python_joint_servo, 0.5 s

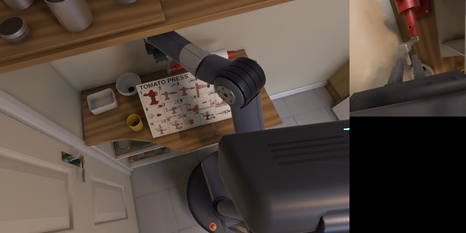R joints -30 34 59 -14 72 -57, 580 236 287, 34 -8 -94, -94 0 -34, 22. Torso joints 570. Base. Camera -21 281 974, 41 -4 -91, -25 -97 -7
arm.servo_j([-0.516, 0.587, 1.036, -0.248, 1.262, -0.997])
arm.gripper.move(0.022)
torso.move(0.570)
base.move(0.000, 0.000, 0.000)

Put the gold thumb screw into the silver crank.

arm.servo_j([-0.696, 0.445, 1.285, -0.618, 1.162, -0.909])
arm.gripper.move(0.048)
